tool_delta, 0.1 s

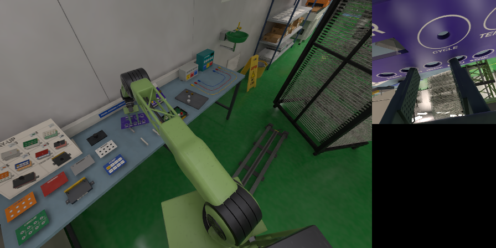R -413 874 773, 23 71 -67, 94 0 33, 46. Base. Camera 934, 0 75 66, 100 0 0

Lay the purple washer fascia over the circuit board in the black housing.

R487547492494500494490
